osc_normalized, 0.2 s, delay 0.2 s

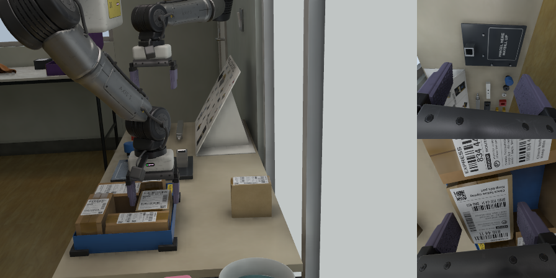R 205 -433 67, 0 0 -100, -100 1 0, 86. L 198 -139 268, 0 -3 -100, -99 15 0, 94. Base. Camera 319 -1421 496, 1 96 -29, 100 -3 -5

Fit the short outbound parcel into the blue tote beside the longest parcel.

[0.085, 0.012, 0.161, -0.002, 0.000, -0.167, -0.82, 0.000, 0.000, 0.000, 0.000, 0.000, 0.000, -1.00, 0.000, 0.000, 0.000]
